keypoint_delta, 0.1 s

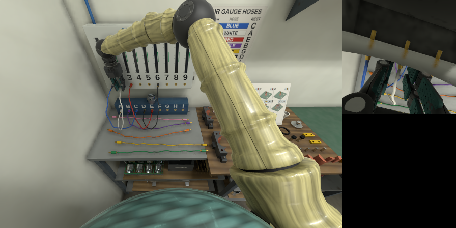R -327 428 691, 0 99 11, 100 0 1, 28. Base. Camera 1563, 0 70 72, 100 0 0

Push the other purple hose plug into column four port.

R502492497500501497500501496 B500500500
